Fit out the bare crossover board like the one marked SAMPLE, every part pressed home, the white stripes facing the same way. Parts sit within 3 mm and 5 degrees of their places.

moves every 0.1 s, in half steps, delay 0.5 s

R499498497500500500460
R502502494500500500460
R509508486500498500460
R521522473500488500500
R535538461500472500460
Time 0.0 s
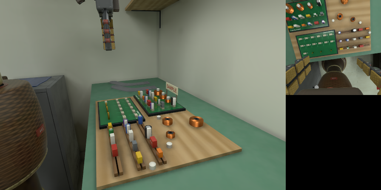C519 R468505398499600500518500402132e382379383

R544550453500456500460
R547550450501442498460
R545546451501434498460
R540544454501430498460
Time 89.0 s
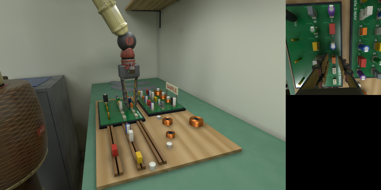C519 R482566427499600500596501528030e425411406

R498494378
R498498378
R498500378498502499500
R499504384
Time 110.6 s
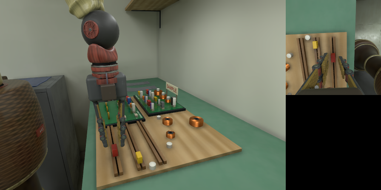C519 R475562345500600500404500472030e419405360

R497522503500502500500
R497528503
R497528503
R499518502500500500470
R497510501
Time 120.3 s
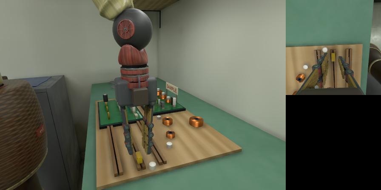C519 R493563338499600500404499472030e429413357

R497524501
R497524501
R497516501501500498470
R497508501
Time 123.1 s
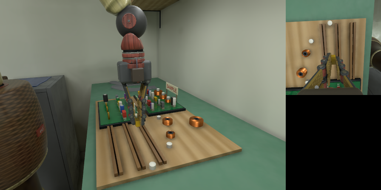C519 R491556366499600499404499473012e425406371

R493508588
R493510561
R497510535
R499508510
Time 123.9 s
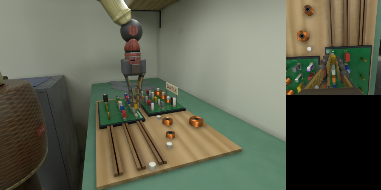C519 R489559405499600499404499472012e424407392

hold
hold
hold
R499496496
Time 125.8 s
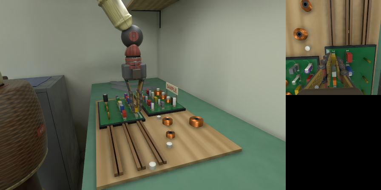C519 R489563405499600500404499472012e427410393

R497512497
R496518499
R496524499
R497524497
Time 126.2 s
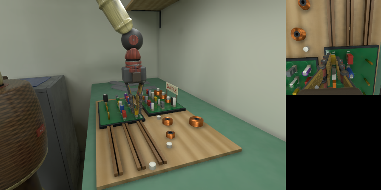C519 R489566405499600501404499472012e428412393

hold
hold
R497512497500500500518
R497500497
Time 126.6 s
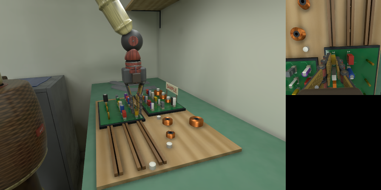C519 R489567405499600500404499472012e429413393

R497498497
hold
hold
hold
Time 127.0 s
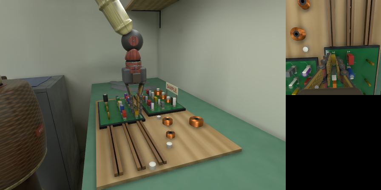C519 R489567405499600501404499472012e430413393

hold
R501494498
R501484498
R501472498
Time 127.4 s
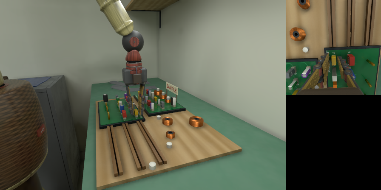C519 R489567405499600500404499472026e429413393

R505456491
R512450481500500500515
R532456460
R549474438
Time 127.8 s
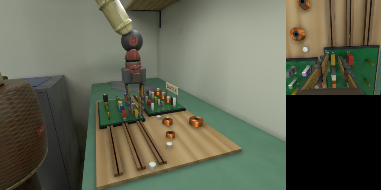C519 R489567405499600500404499472030e429412393

R564490422
R571496415
R573496414
R569496415
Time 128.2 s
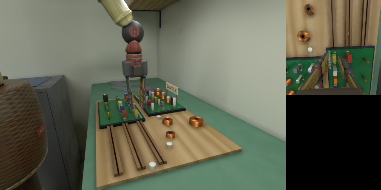C519 R491558403499600500404500472030e426408391

R564500422
R558510430
R541530448
R527544467
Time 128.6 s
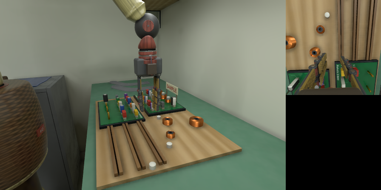C519 R504557388499600501404499472045e431411384

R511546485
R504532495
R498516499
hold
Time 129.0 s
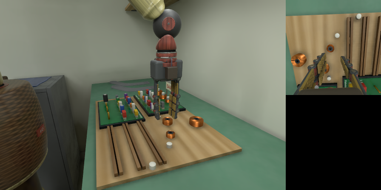C519 R517558372499600501404499472045e438418376

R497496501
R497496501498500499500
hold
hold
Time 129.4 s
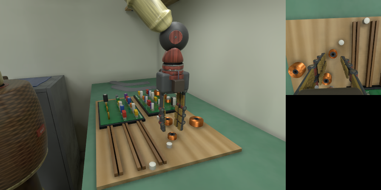C519 R520567369499600501404499472045e443425373

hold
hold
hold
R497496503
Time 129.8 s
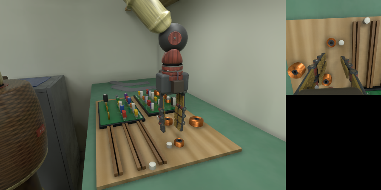C519 R520567369499600500404499472045e443426373

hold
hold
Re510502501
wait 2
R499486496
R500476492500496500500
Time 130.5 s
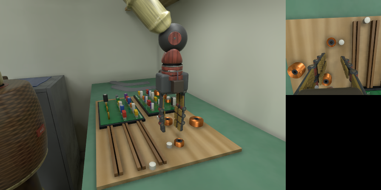C519 R520567370499600500404499472045e443426374

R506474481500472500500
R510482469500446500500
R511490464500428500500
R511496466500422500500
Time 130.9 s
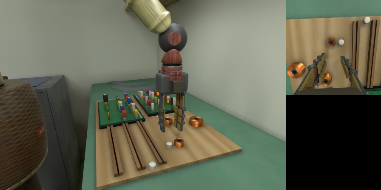C519 R520567370499600500404499472045e444425374

R510502468500420500500
R510506468500424500500
R505512477500448500500
R504516487501474498500
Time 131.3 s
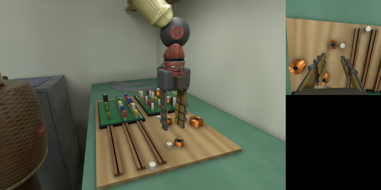C519 R521564367499600500408499460045e443424372

R500510494
hold
R497496501
hold
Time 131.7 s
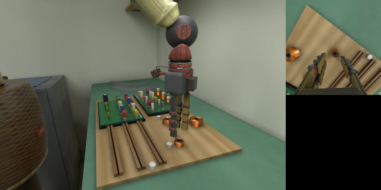C519 R524564360499600500442500419045e445427368

hold
hold
R497506501
R497516501
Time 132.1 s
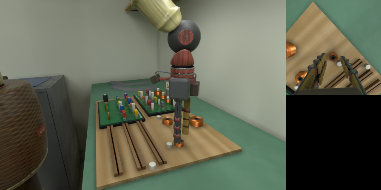C519 R525567357500600501457500410045e445429367

R497524501
R500522500498500499467
R497514501
R497506501500500500500
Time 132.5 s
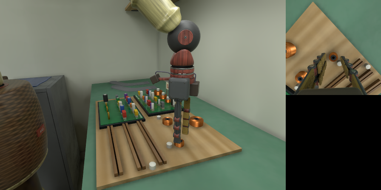C519 R525567357500600501457500410045e446429367

hold
hold
hold
hold
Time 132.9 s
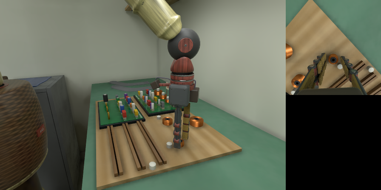C519 R525572357499600500457500410045e447432367

hold
hold
hold
R497492501
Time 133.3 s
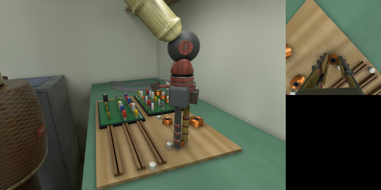C519 R525573357499600500457500410030e448433367

R497480501
R497464501
R494446506
R486434512
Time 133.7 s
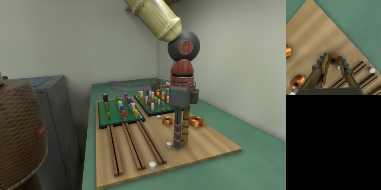C519 R525573357499600500457500410030e448433366

R473434525
R461446538
R447462557
R436472570
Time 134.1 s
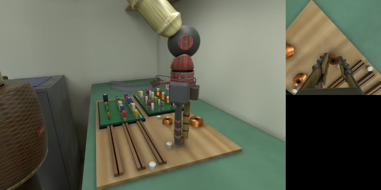C519 R525569357500600500457500410029e446430367

R425484579
R422490582
R420496582
R422496580
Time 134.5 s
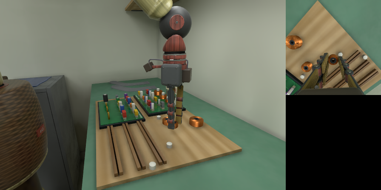C519 R520558361500600500457500410029e440421369

R420498580
R420496580
R420496580
R420496580
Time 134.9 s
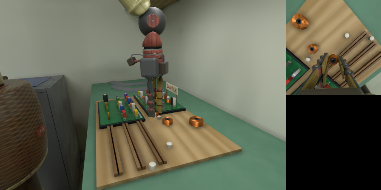C519 R504555378500600500457500410029e432411377

R420498580
R422496580
R422496580
R422496580
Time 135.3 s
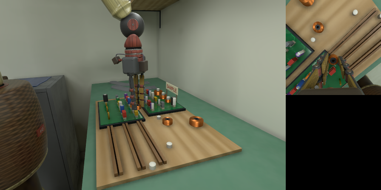C519 R489555395500600499457499410029e424405386

R420498580
R421502578
R427506572
R438510562
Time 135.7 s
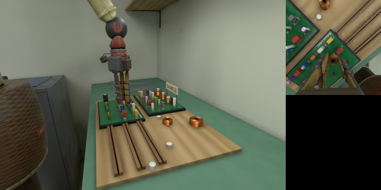C519 R473555411500600499457499410029e415401394

R458514541
R478516523
R491514508
R497506501
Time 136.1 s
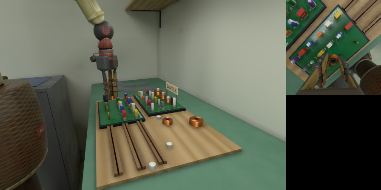C519 R457556427500600499457499410029e407398403

hold
R499498497
hold
hold
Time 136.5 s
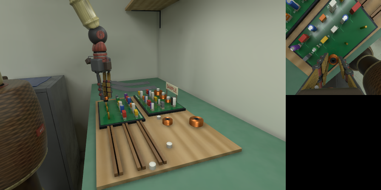C519 R450559435499600499457499410029e405399408

hold
hold
hold
R499496496
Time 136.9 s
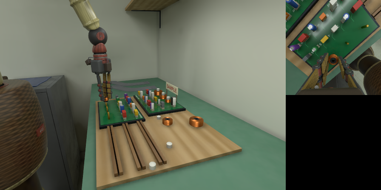C519 R450560435499600500457500410029e405400409

hold
hold
R499496497
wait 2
R499498497
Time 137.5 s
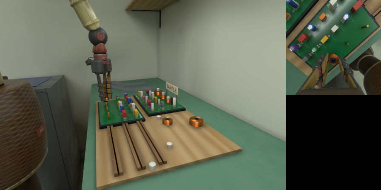C519 R450560435499600500457499410029e405400409

R499504497
R499508497
R499508497
R499506497
R499504497
R499506497
R499506497
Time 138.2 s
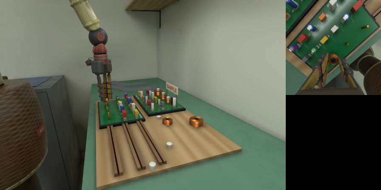C519 R450561435499600500457499410029e406400409

R497508497
R496508499
R496510499
R499508497
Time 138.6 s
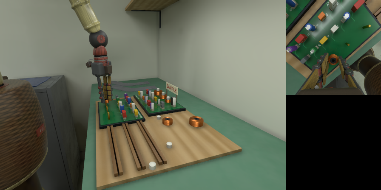C519 R450563435499600500457499410029e407401410

R499508497
R499508497
R499508497
R499508497
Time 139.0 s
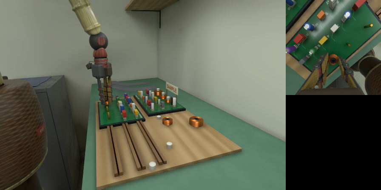C519 R450565435499600500457499410029e408403410

R501506498
R498504499
hold
hold
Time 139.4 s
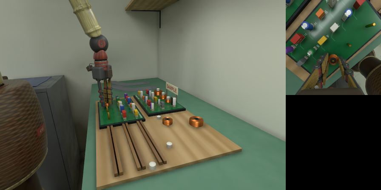C519 R450568435499600500457499410029e410404411

R499498497500500500512
hold
hold
hold
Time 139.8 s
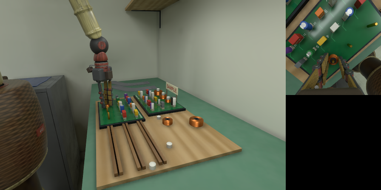C519 R450569435499600500457499410029e411406412

hold
hold
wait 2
R499490497
R499478497
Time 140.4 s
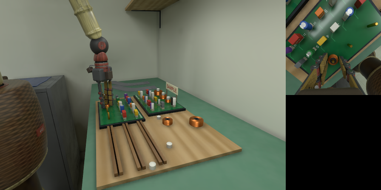C519 R450569435499600500457499410039e411406412

R503462497500500500489
R511448491
R529444482500504500500
R549454471500510500500
R572466464500516500500
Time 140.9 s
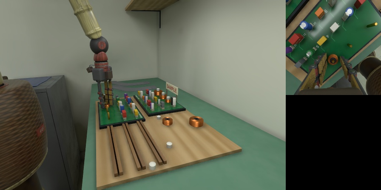C519 R450569435499600500457499410042e411406412

R588480454500524500500
R597486451500530500500
R600494448498534499500
R600496448498534499500
